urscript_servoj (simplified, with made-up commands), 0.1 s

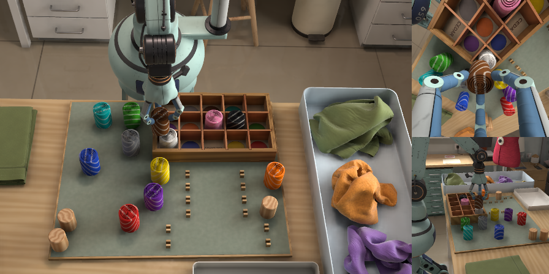R joints -2 -3 126 -1 48 -8, 329 6 1000, 1 -1 -100, 98 18 0, 46, tips 0 -32 146, 26 15 146, -28 16 146. Torso joints 241. Base. Camera 1279 6 2206, -58 8 -81, 7 100 5
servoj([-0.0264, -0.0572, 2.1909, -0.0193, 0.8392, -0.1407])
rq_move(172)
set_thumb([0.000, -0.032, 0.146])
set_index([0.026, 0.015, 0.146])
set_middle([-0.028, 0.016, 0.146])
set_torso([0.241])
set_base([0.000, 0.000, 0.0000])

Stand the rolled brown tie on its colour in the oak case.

servoj([-0.1581, -0.1214, 2.2724, -0.0333, 0.8288, 0.0058])
rq_move(198)
set_thumb([0.000, -0.020, 0.142])
set_index([0.012, 0.007, 0.141])
set_middle([-0.012, 0.006, 0.140])
